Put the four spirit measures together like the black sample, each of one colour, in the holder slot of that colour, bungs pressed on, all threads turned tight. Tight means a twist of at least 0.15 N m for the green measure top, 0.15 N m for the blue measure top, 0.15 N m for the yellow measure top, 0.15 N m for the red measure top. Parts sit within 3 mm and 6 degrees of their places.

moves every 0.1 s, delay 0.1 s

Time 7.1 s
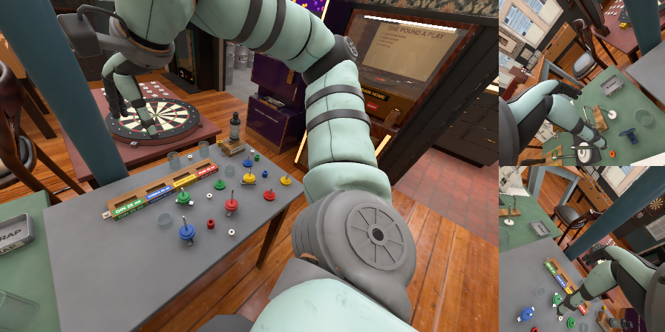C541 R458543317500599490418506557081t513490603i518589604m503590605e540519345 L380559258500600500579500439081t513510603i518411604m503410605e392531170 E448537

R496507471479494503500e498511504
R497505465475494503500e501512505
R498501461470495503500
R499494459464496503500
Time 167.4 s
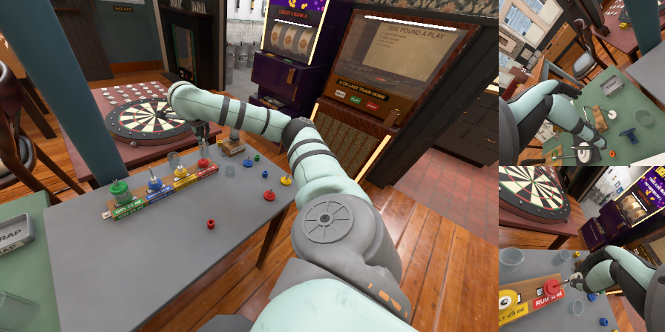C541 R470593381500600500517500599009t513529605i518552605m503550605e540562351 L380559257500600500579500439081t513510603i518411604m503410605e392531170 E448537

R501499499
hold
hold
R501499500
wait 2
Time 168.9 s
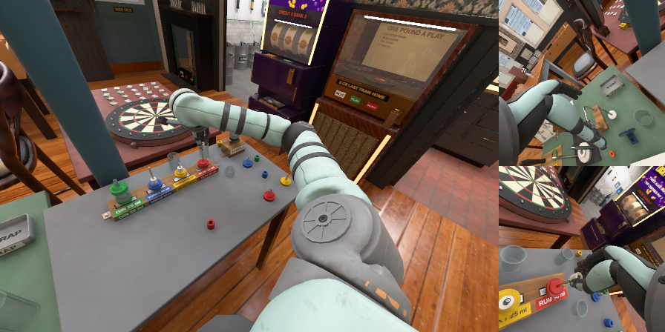C541 R470597381498600501517500599009t513529605i518552605m503550605e541565351 L380559258500600500579500439081t513510603i518411604m503410605e392531170 E448537

R501516499
R501521500
R501521499
R501520499
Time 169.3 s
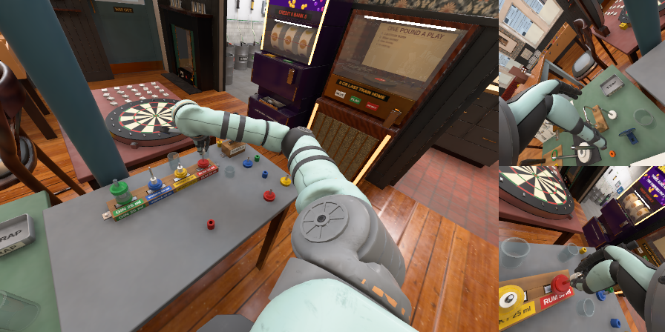C541 R470605381498600501517500599009t513529605i518552605m503550605e542569350 L380559258500600500579500439081t513510603i518411604m503410605e392531170 E448537

R500515499
R501510499
R501504499
hold
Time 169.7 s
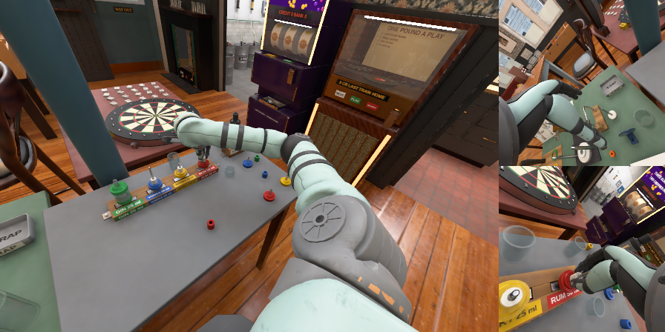C541 R470613381498600501517500599009t513529605i518552605m503550605e542573349 L380559258500600500579500439081t513510603i518411604m503410605e392531170 E448537

hold
Rt500505498i500497499m500499499
Rt500499500i500499500m500499500
Ri500501500m500501500
Rt500499500i500502500m500502500
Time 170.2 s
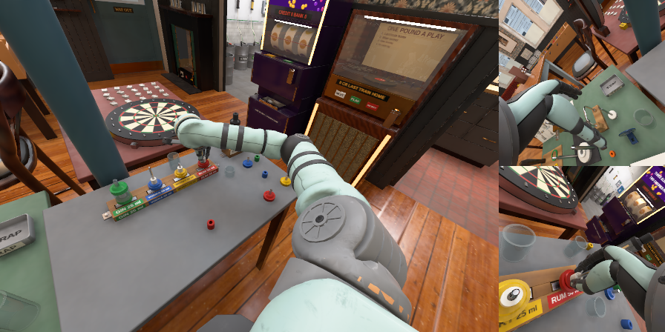C541 R470613381498600501517500599011t513528605i518552605m503550605e542573349 L380559258500600500579500439081t513510603i518411604m503410605e392531170 E448537

Rt500498500i500503500m500503500
Rt500497500i500503500m500503500
Rt500490500i500508500m500509500
Rt500486500i500513500m500513500
Rt500484500i500515500m500515500
Ri500510500
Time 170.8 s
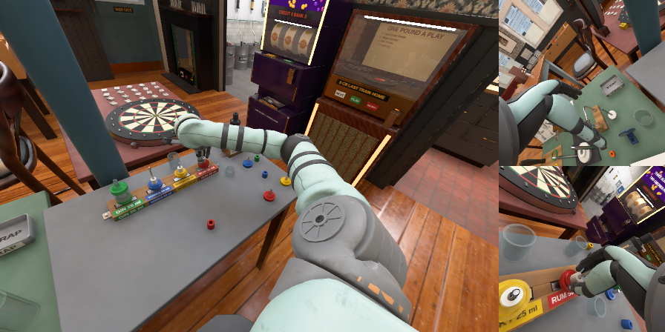C541 R470613381498600501517500599028t513520605i518561605m503559605e542573349 L380559258500600500579500439081t513510603i518411604m503410605e392531170 E448537

Ri500504500
hold
hold
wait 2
R500497499
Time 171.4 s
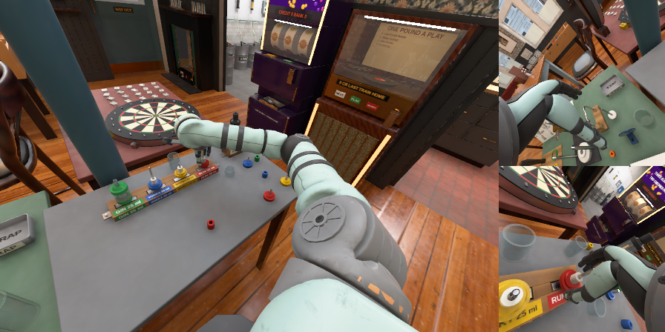C541 R470613381498600501517500599049t513509605i518570605m503570605e542573349 L380559258500600500579500439081t513510603i518411604m503410605e392531170 E448537

R500495499
R501491499
R501484499
R501476499
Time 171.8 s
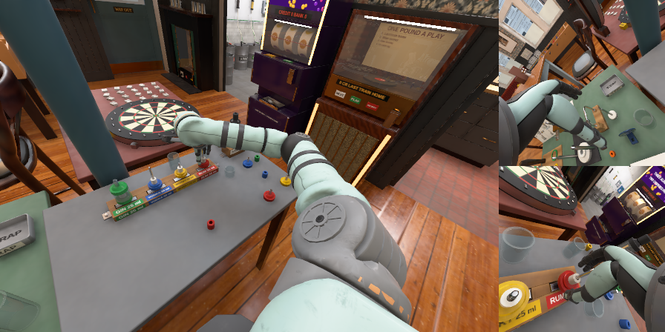C541 R470611381498600501517500599049t513509605i518570605m503570605e542572349 L380559258500600500579500439081t513510603i518411604m503410605e392531170 E448537

R500470501
R499466505500499500500
R499468511500498500500
R498474517500496499500
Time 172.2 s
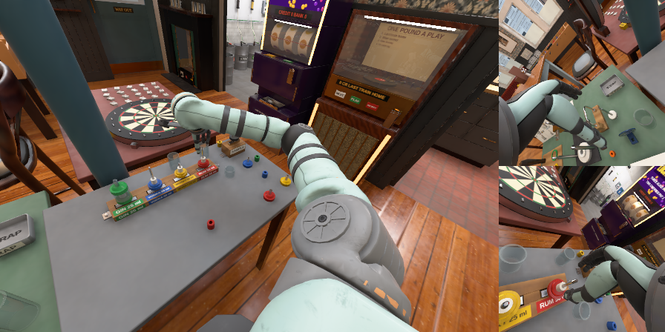C541 R470598383498600501516500599049t513509605i518570605m503570605e541566351 L380559258500600500579500439081t513510603i518411604m503410605e392531170 E448537

R497484524500495499500
R495495530500494500500
R495506533500493499500
R496517532501493499500
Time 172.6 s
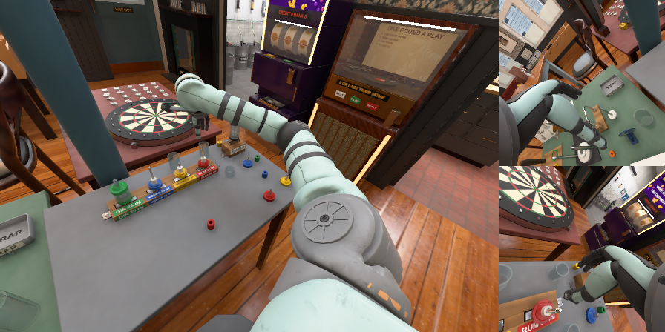C541 R468593395499600499508501600049t513509605i518570605m503570605e538564351 L380559258500600500579500439081t513510603i518411604m503410605e392531170 E448537

R497523526501494500500
R498526517501496500500
R500524508
R501518502
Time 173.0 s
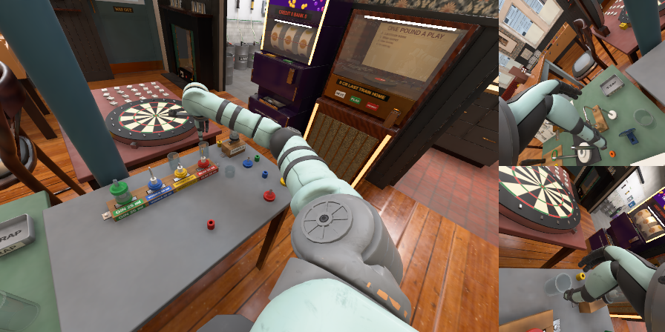C541 R466604405501600499501501600049t513509605i518570605m503570605e534569350 L380559257500600500579500439081t513510603i518411604m503410605e392531170 E448537

R500511499
hold
R501499498
hold
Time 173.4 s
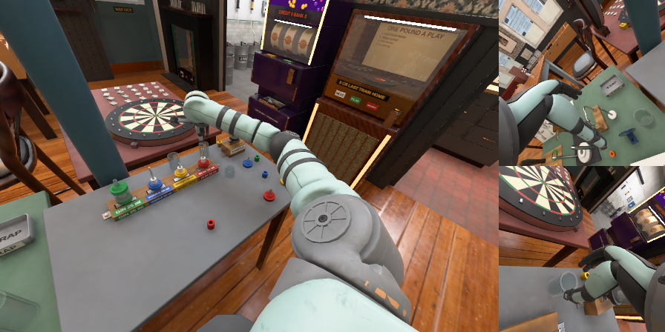C541 R466608406500600500501500600049t513509605i518570605m503570605e534572350 L380559257500600500579500439081t513510603i518411604m503410605e392531170 E448537

hold
R500503499
R500509498
R500512498
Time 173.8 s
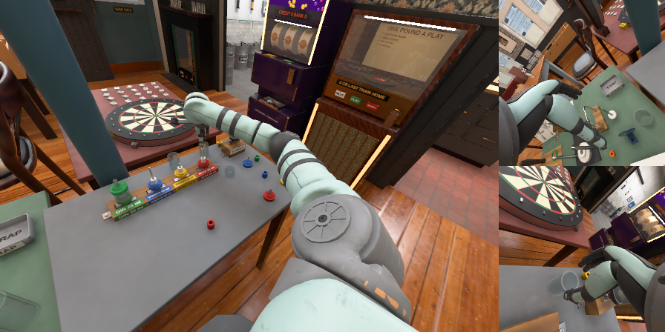C541 R466610406500600500501500600049t513509605i518570605m503570605e534572350 L380559258500600500579500439081t513510603i518411604m503410605e392531170 E448537

R500514499
R501512499500499501500
R501507499
R501503499
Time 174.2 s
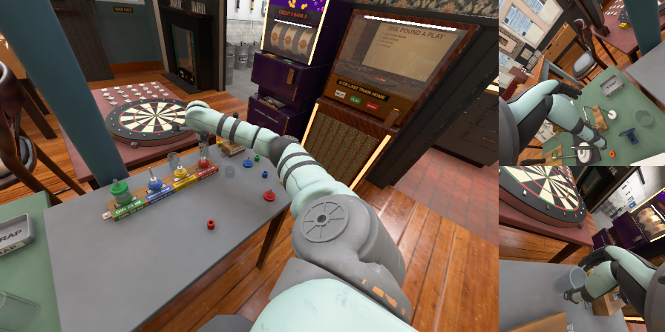C541 R466616406500600500500500600049t513509605i518570605m503570605e534575349 L380559258500600500579500439081t513510603i518411604m503410605e392531170 E448537

hold
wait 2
Rt500506500i500495500m500495500
hold
Rt500506500i500495500
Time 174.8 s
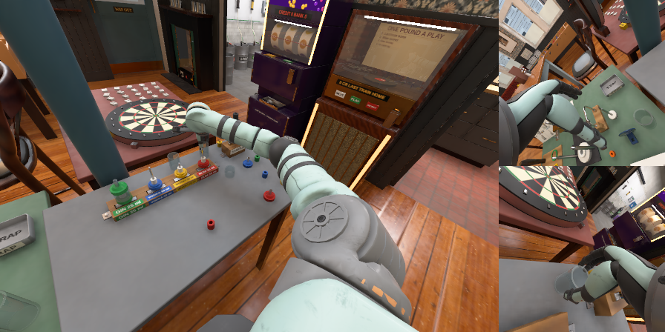C541 R466616406499600500500500600047t513509605i518569605m503569605e534575349 L380559258500600500579500439081t513510603i518411604m503410605e392531170 E448537

Rt500505500i500495500m500495500
Rt500504500i500495500m500495500
Rt500499500i499500500
Rt500503499i500498500m501500500
Rt500509498i500495499m500500499
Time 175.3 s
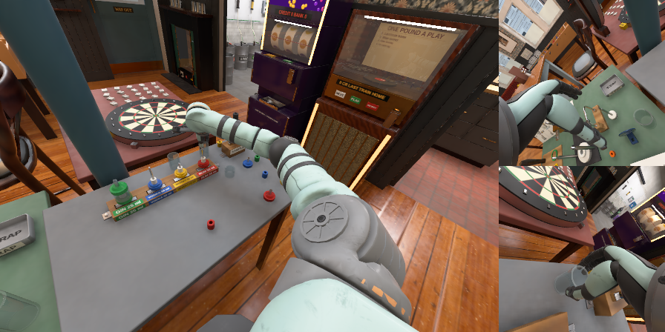C541 R466616406499600500500500600037t513514605i518564606m503562605e534575349 L380559258500600500579500439081t513510603i518411604m503410605e392531170 E448537

Rt501515497i500491498m500498499
Rt501515497m500496499
Ri499490498m500495499
hold
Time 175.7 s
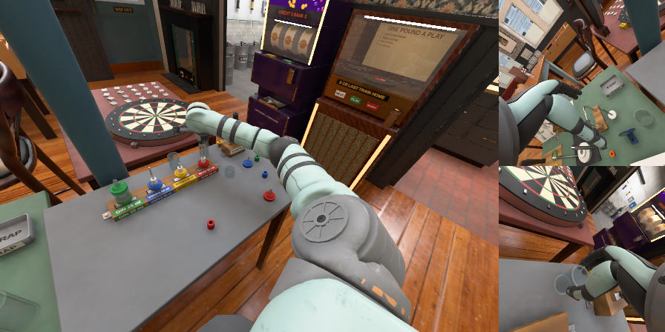C541 R466616406499600500500500600035t513516604i518563605m503563605e534575349 L380559258500600500579500439081t513510603i518411604m503410605e392531170 E448537

R500499499
hold
R501495498
R501490499
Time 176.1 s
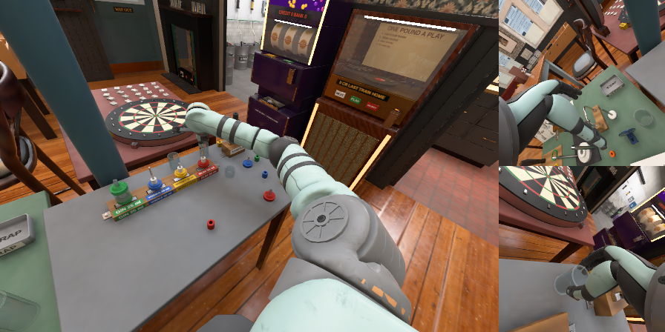C541 R466617406499600500500500600035t513516604i517563605m503563605e534575349 L380559258500600500579500439081t513510603i518411604m503410605e392531170 E448537

R501481499
R501471498
R501462495
R501455490
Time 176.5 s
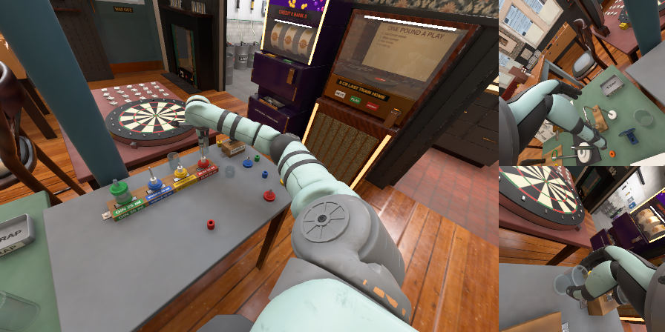C541 R466609405499600500500500600035t513516604i517563605m503563605e535572349 L380559257500600500579500439081t513510603i518411604m503410605e392531170 E448537

R502453482
R504454474500501499500
R505460467
R506470463
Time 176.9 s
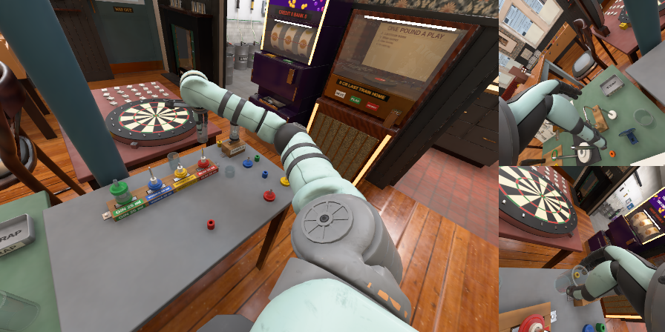C541 R467590398500600501500499600035t513516604i517563605m503563605e537565351 L380559258500600500579500439081t513510603i518411604m503410605e392531170 E448537

R506483465
R505497471
R503510480
R501522490
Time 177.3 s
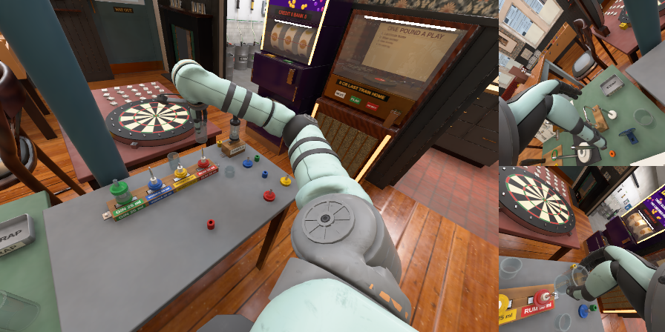C541 R469583384500600501500499600035t513516604i517563605m503563605e541560352 L380559258500600500579500439081t513510603i518411604m503410605e392531170 E448537

R501530496
R501533498
R501528499
R501520499
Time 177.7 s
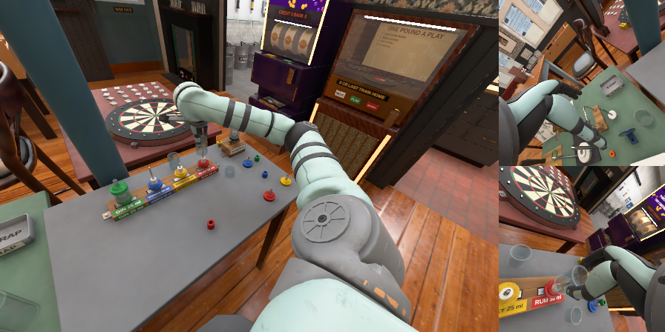C541 R469595381500600500501500600035t513516604i517563605m503563605e543565351 L380559258500600500579500439081t513510603i518411604m503410605e392531170 E448537

R501512498
hold
hold
hold
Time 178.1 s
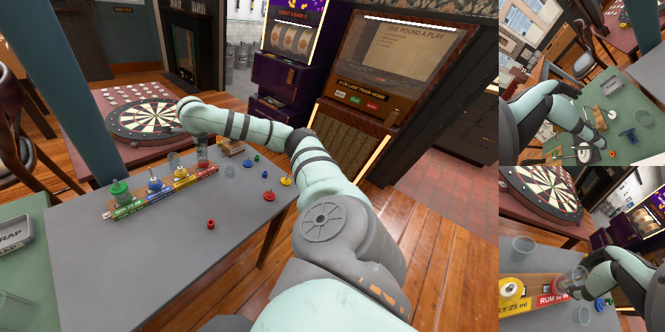C541 R469602381500600500501500600035t513516604i517563605m503563605e544568350 L380559258500600500579500439081t513510603i518411604m503410605e392531170 E448537

R501500499
R502501500501500500500
R503502499
R502502499
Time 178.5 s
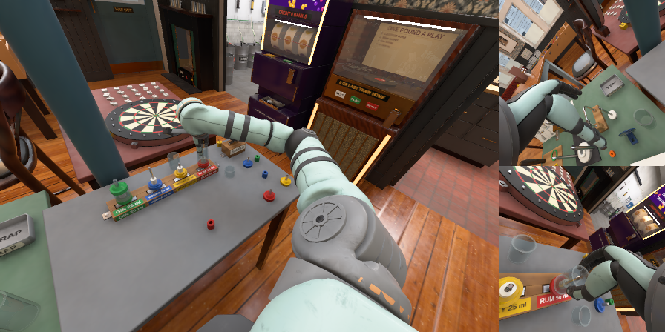C541 R470603382500600501500499600035t513516604i517563605m503563605e544569350 L380559258500600500579500439081t513510603i518411604m503410605e392531170 E448537

R501502499
R500503499
R500502499
R501502499
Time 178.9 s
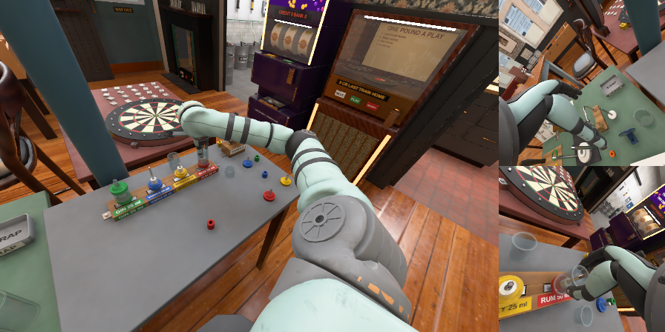C541 R470605382500600501500499600035t513516604i517563605m503563605e544570350 L380559258500600500579500439081t513510603i518411604m503410605e392531170 E448537

R501501499
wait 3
Rt501507499i500495499m500498499
Rt500501500i500500501m500499500
Rt500499500i500501500m500501500
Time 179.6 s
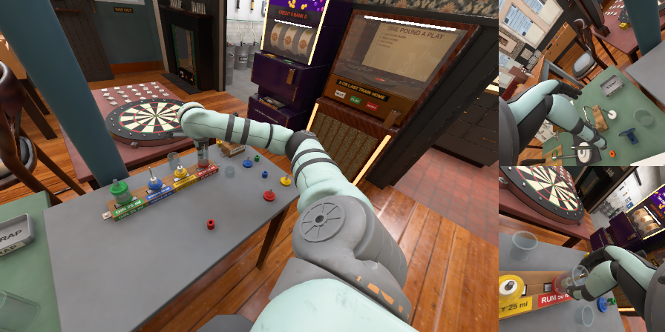C541 R470605382500600501500499600036t513515604i518564606m503563605e544570350 L380559258500600500579500439081t513510603i518411604m503410605e392531170 E448537

Rt500498500i500502500m500502500
Rt500498500i500502499m500503500
Rt500497500i500503500m500503500
Rt500495500i500504500m500505500
hold
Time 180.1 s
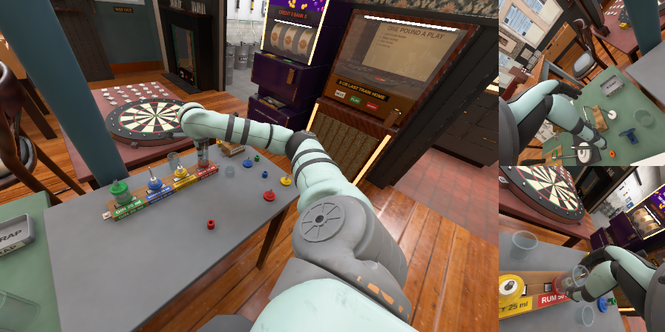C541 R470606382500600501500499600042t513512604i518567605m503566605e545570350 L380559258500600500579500439081t513510603i518411604m503410605e392531170 E448537

hold
Ri500501500
Ri500501500
hold
R501495499
R501490499
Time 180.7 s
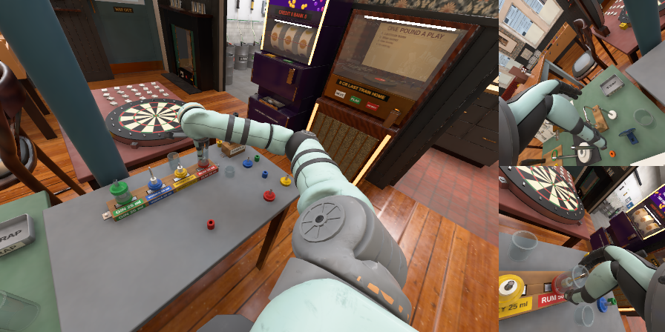C541 R470605382500600501500499600049t513508604i518570605m503570605e545570350 L380559258500600500579500439081t513510603i518411604m503410605e392531170 E448537

R501484499
R502477498500498501500
R505477498500496501500
R510484498500493500500
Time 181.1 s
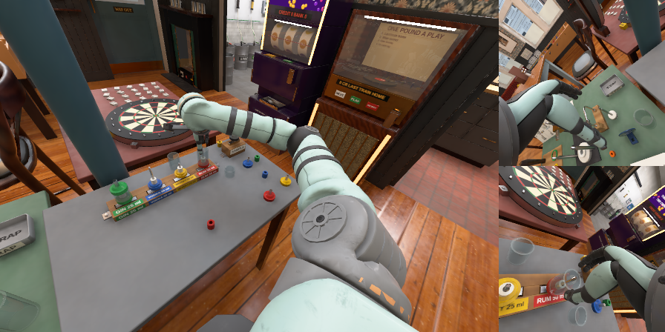C541 R471598381499600501498499600049t513508604i518570605m503570605e545567350 L380559258500600500579500439081t513510603i518411604m503410605e392531170 E448537

R514493498500490499500
R517500498500487499500
R519506498499485500500
R521510498499484500500
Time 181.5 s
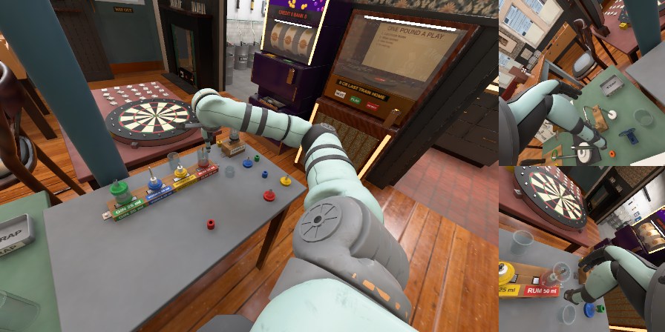C541 R477596381500600501481499598049t513508604i518570605m503570605e554564349 L380559258500600500579500439081t513510603i518411604m503410605e392531170 E448537

R521513497500484500500
R521515497500484500500e529498489
R521518497500484500500e527500488
R520519498500484500500
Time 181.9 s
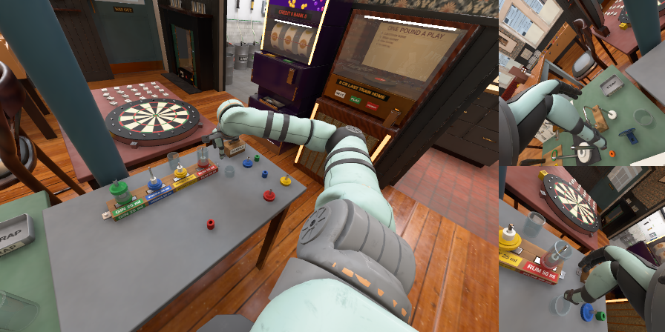C541 R486603380500600501458499591049t513508604i518570605m503570605e568561345 L380559258500600500579500439081t513510603i518411604m503410605e392531170 E448537

R518518498500485500500
R516517498499488500500
R513515498500491500500
R509513498500494500500
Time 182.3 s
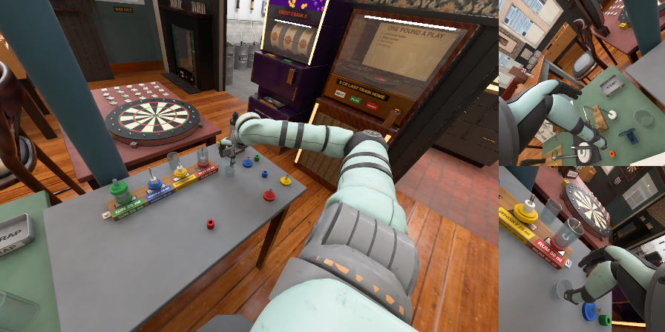C541 R493612380500600500440500580049t513508604i518570605m503570605e578560340 L380559258500600500579500439081t513510603i518411604m503410605e391531170 E448537

R505508498500497500500
R502502499500499500500
hold
hold
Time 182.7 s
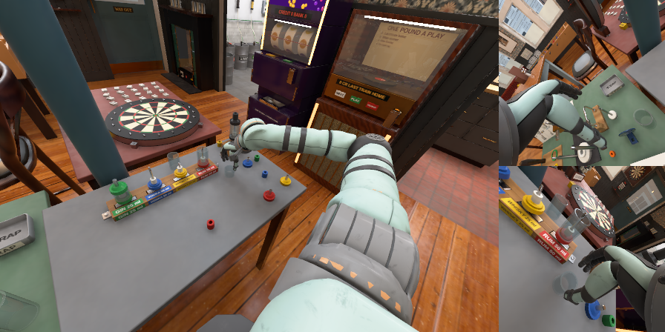C541 R495615380500600500436500577049t513508604i518570605m503570605e580562338 L380559258500600500579500439081t513510603i518411604m503410605e391531170 E448537

R500503498
R500509498500499499500
R500512498
R500513499500500500500
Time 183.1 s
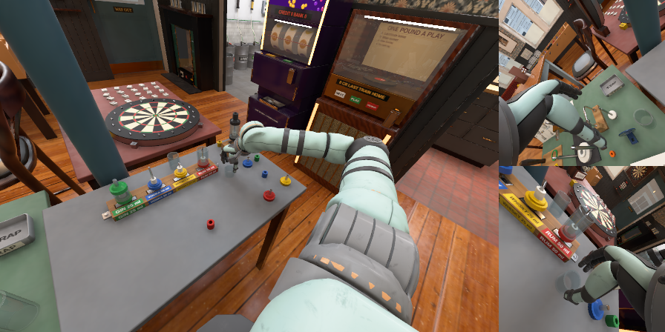C541 R495618379501600500435500576049t513508604i518570605m503570605e580563338 L380559258500600500579500439081t513510603i518411604m503410605e391531170 E448537

R501511499
R501507499
R501503498
hold
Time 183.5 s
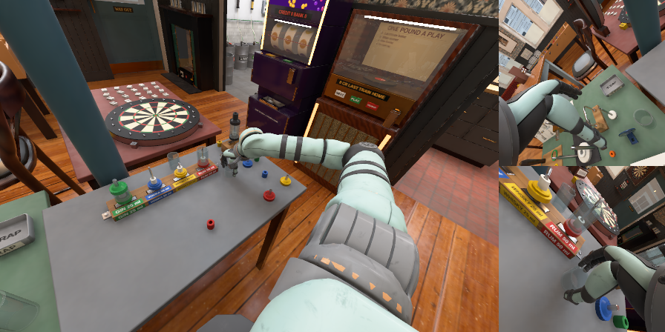C541 R495623379501600500436500577049t513508604i518570605m503570605e580568338 L380559258500600500579500439081t513510603i518411604m503410605e391531170 E448537

hold
R500498499
Rt500503500i500497500m501498500
Rt500506500i500495500m501495500
R501499499i500495500
Rt500505500i500495500m500496500
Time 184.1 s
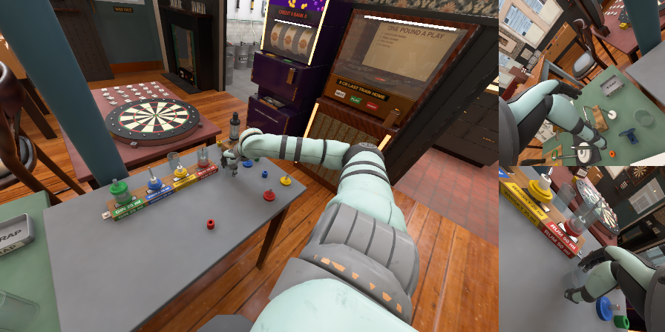C541 R495623379501600500436500577043t513512604i518567605m504567605e580568338 L380559258500600500579500439081t513510603i518411604m503410605e392531170 E448537

Rt500504500i500495500m500496500
Rt500504500i500495500m500496500
Rt500499500i500501500m500496500
Rt500504500i500498500m499500500
Rt501510499i500495499m500499500
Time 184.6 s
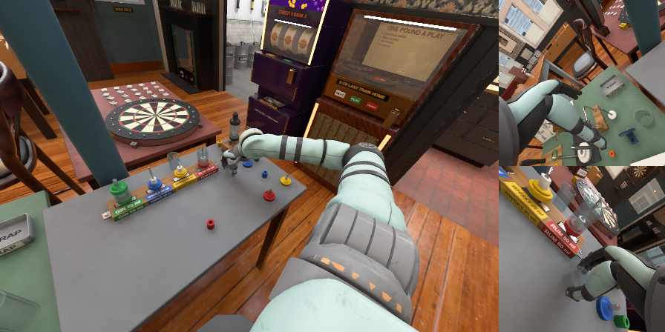C541 R495624379501600500436500577037t513514605i518563605m504563605e580568338 L380559258500600500579500439081t513510603i518411604m503410605e392531170 E448537

Rt501516497i500491498m500498499
Rt501514497
Rt501514497i500490498m500495499
R500499499m500494499
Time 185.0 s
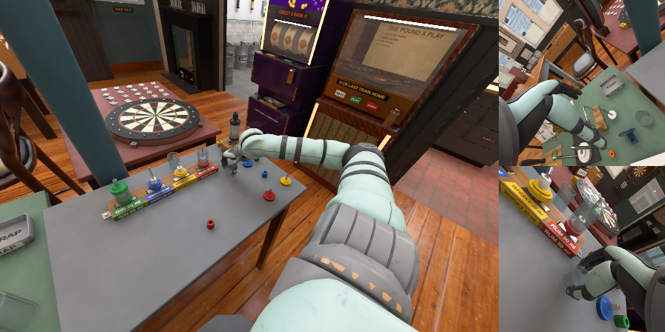C541 R495624379501600500436500577035t513516604i518563605m503564605e580568338 L380559258500600500579500439081t513510603i518411604m503410605e391531170 E448537

hold
R501498499
R501493499
R500487499
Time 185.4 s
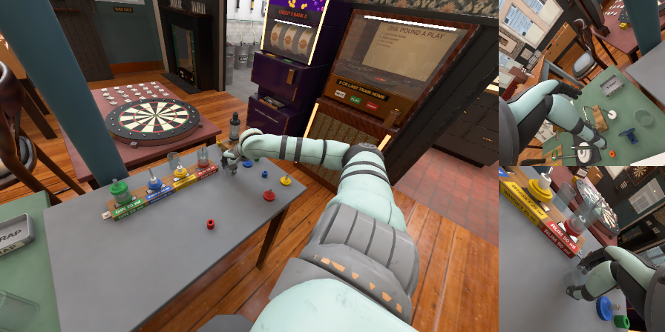C541 R495623379501600500436500577035t513516604i518562605m503563605e580568338 L380559258500600500579500439081t513510603i518411604m503410605e392531170 E448537

R499478498
R498470498
R496463497500498500500
R491457496500496500500
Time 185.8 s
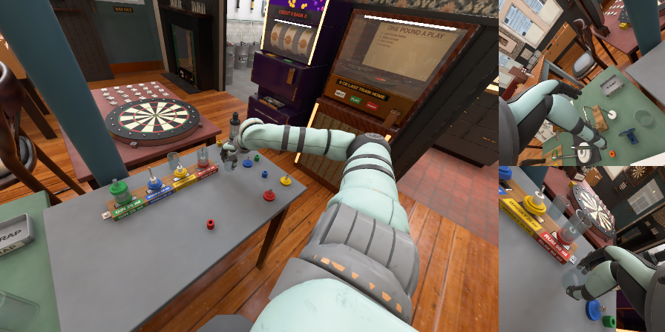C541 R494613379501600500435500576035t513516604i518562605m503563605e580561338 L380559258500600500579500439081t513510603i518411604m503410605e391531170 E448537

R484455494500494500500
R477457491500492500500
R469464489499489501500
R463473487499486501500
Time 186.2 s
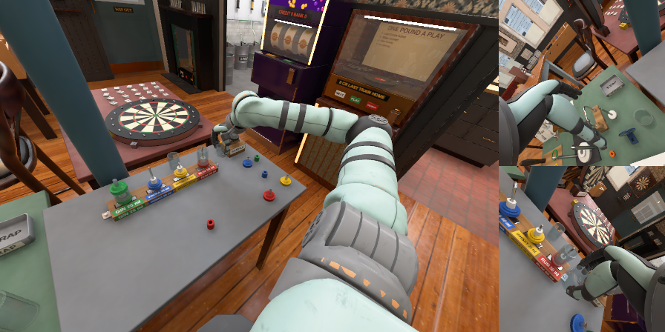C541 R486595377501600500428500569035t513516604i518562605m503563605e576551341 L380559258500600500579500439081t513510603i518411604m503410605e391531170 E448537

R458485486500484501500
R454495485500483501500
R454504484500484500500e457533511
R458512485501485501500e459530507
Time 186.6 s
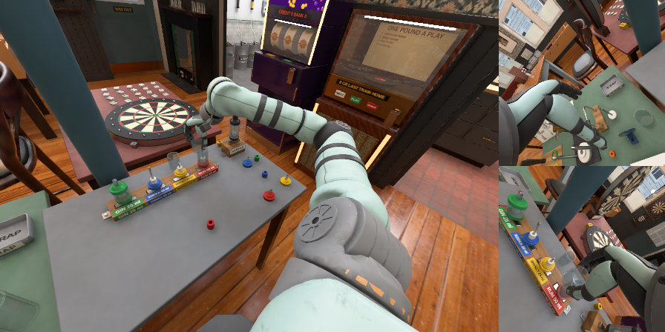C541 R466590371500600499413501549035t513516604i518562605m503563605e561560348 L380559258500600500579500439081t513510603i518411604m503410605e392531170 E448537

R468519488501488501500e470526502
R479523492500492501500
R490525496500496501500
R498526498
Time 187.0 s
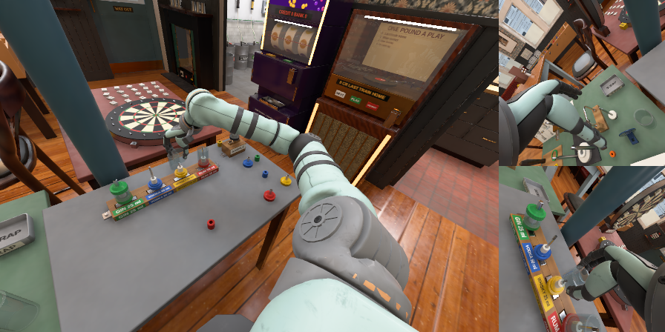C541 R454600366500600500406501535035t513516604i518562605m503563605e547571349 L381559257500600500579500439081t513510603i518411604m503410605e392531170 E448537

R501521499
R502515499
R501507499
hold
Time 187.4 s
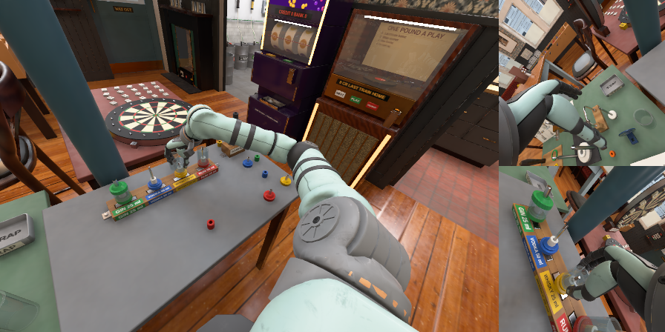C541 R453609366500600500406500534035t513516604i518562605m503563605e547577348 L380559257500600500579500439081t513510603i518411604m503410605e392531170 E448537

hold
hold
R500500499501500499500
R500502499502500499500
R500502499
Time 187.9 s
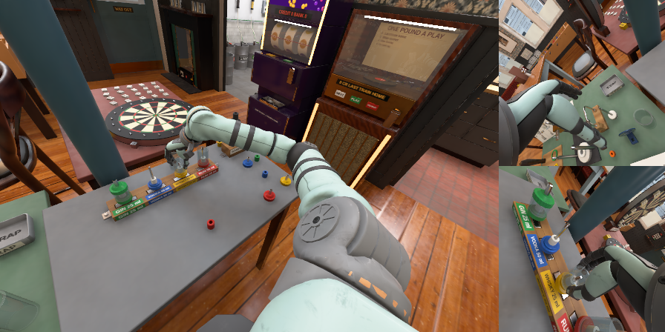C541 R453609366501600501406500534035t513516604i518562605m503563605e547577347 L380559257500600500579500439081t513510603i518411604m503410605e392531170 E448537

R501502499
R501502499
R501502499
R500502499
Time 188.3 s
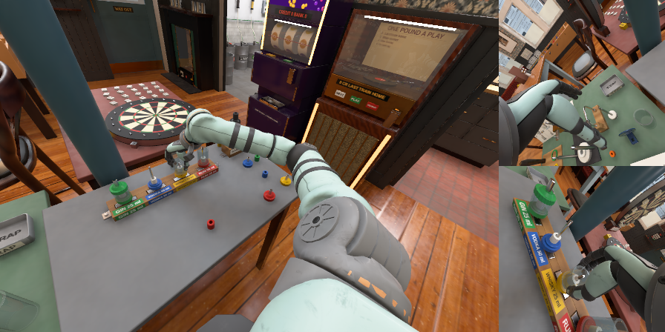C541 R453611366501600502406500535035t513516604i518562605m503563605e547578347 L380559257500600500579500439081t513510603i518411604m503410605e392531170 E448537

R500502499
hold
hold
Rt500510499i499493499m501496499
Rt500503500i500498500m500499500
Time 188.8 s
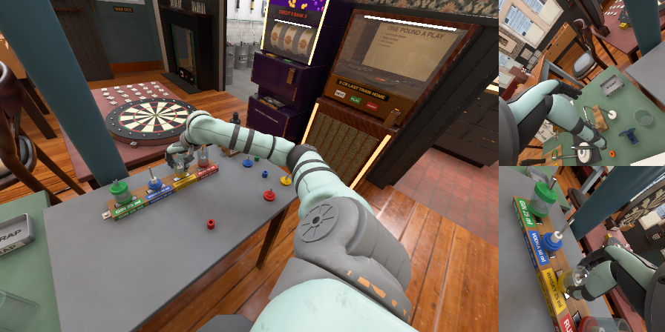C541 R453612366501600502406500535035t513515604i518562605m504563605e547579347 L380559258500600500579500439081t513510603i518411604m503410605e392531170 E448537

Rt500499500i500501500m500501500
Rt500499500i500501500m500502500
Rt500499500i500502500m500502500
Rt500498500i500502500m500503500
R501498499t500495500i500506500m500505500
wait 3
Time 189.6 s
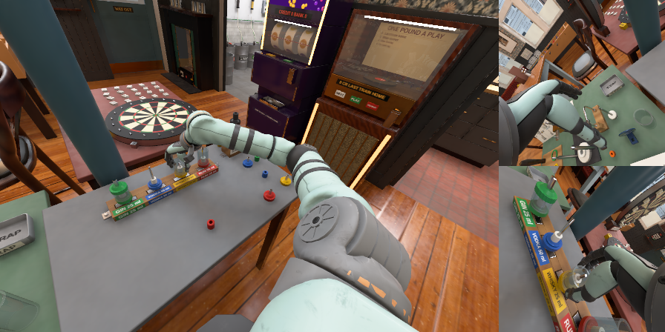C541 R453612366501600502406500535046t513510605i518569605m503569605e547579347 L380559258500600500579500439081t513510603i518411604m503410605e392531170 E448537

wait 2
R500497499
R500493499
R501489499
R500483500
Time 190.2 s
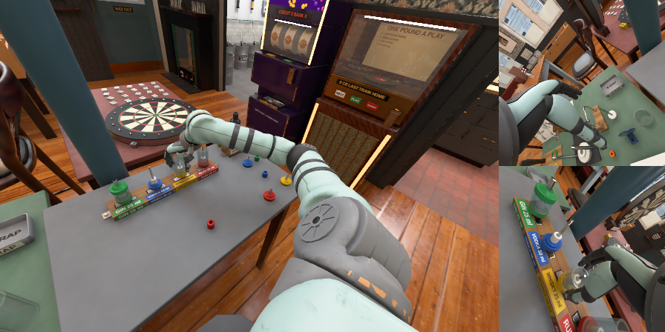C541 R453611366501600501406500535048t512509604i518570605m503570605e547578347 L380559257500600500579500439081t513510603i518411604m503410605e392531170 E448537

R499479503
R495481508
R490486514
R486494521
